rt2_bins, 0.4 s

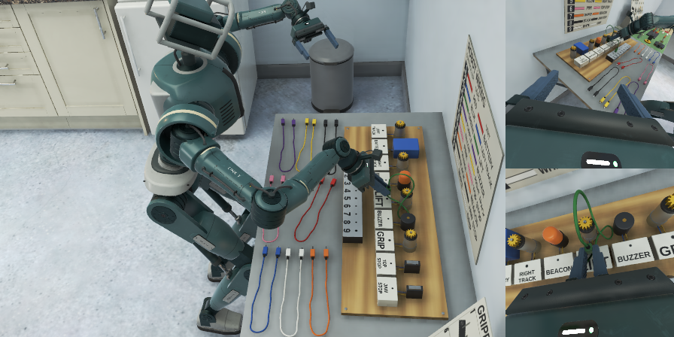R 588 -169 82, 67 0 -75, -1 -100 0, 12. L 391 377 224, 53 -76 -39, -82 -57 1, 110. Base. Camera 474 -1379 1293, -16 72 -67, 99 12 -11

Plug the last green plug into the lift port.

0 127 128 118 128 128 126 255 128 128 128 128 128 128 0 128 128 128
